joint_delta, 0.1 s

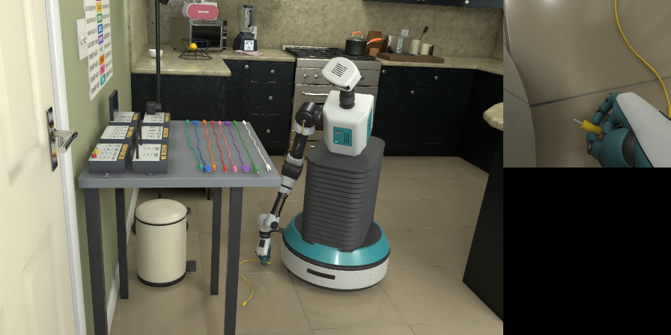R joints 10 13 48 51 -24 -26, 147 -307 34, -42 25 -87, 87 -14 -46, 0, tips 11 59 115, 16 81 108, 6 45 74, -10 41 66, -22 39 60. Torso joints 15. Base. Camera 2174 383 1338, -87 -36 -34, -40 92 6

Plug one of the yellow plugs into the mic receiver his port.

R500500500501500499500t502511493i500497500m500498500r500500500l500500500 B500500500
